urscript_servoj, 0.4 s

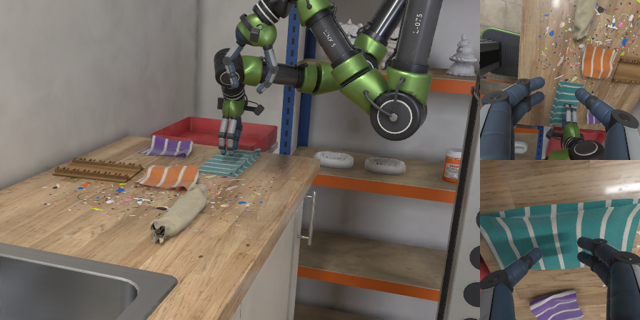R joints -30 23 74 -38 -113 -69, 539 -25 954, 2 0 -100, 0 100 0, 48, tips 0 -33 146, 12 32 147, -12 32 147. L joints -9 -2 144 -12 -97 -169, 437 192 1162, 10 0 -99, 99 14 10, 42, tips 0 30 145, 12 -29 147, -12 -29 147. Torso joints 767. Base. Camera 93 1395 1330, 27 -92 -27, -95 -30 5
servoj([-0.5306, 0.3954, 1.2877, -0.6566, -1.9721, -1.2061]) # right
rq_move(158) # right
set_thumb([0.000, -0.033, 0.146]) # right
set_index([0.012, 0.032, 0.147]) # right
set_middle([-0.012, 0.032, 0.147]) # right
servoj([-0.1520, -0.0395, 2.5113, -0.2019, -1.6871, -2.9528]) # left
rq_move(171) # left
set_thumb([0.000, 0.030, 0.145]) # left
set_index([0.012, -0.029, 0.147]) # left
set_middle([-0.012, -0.029, 0.147]) # left
set_torso([0.767])
set_base([0.000, 0.000, 0.0000])

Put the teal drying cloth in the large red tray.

servoj([-0.5252, 0.4053, 1.2068, -0.6317, -1.9181, -1.1687]) # right
rq_move(159) # right
set_thumb([0.000, -0.034, 0.146]) # right
rq_move(170) # left
set_base([0.000, 0.000, 0.0001])
